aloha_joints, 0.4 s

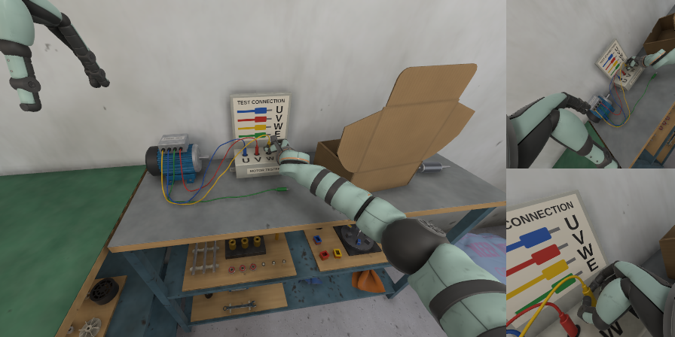R joints 83 26 -53 54 17 -40 151, 818 -31 90, 62 71 -33, 75 -66 1, 3, tips 15 28 90, 15 48 92, 6 38 53. L joints 140 85 -71 107 145 -123 98, 444 227 379, 0 0 -100, -100 0 0, 81, tips 13 10 103, 18 -89 104, 3 -90 105. Torso joints 158. Base. Camera 216 4 434, 80 3 -60, 3 -100 -1
[2.443, 1.479, -1.243, 1.861, 2.537, -2.151, 1.707, 1.00, 0.013, 0.010, 0.103, 0.018, -0.089, 0.104, 0.003, -0.090, 0.105, 1.450, 0.445, -0.928, 0.941, 0.296, -0.699, 2.633, 0.03, 0.015, 0.028, 0.090, 0.015, 0.048, 0.092, 0.006, 0.038, 0.053, 0.158, 0.000, 0.000, 0.000]

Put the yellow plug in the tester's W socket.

[2.444, 1.478, -1.243, 1.859, 2.537, -2.153, 1.707, 1.00, 0.013, 0.010, 0.103, 0.018, -0.089, 0.104, 0.003, -0.090, 0.105, 1.424, 0.422, -0.869, 0.933, 0.268, -0.695, 2.591, 0.00, 0.015, 0.032, 0.089, 0.016, 0.043, 0.090, 0.006, 0.037, 0.054, 0.157, 0.000, 0.000, 0.000]
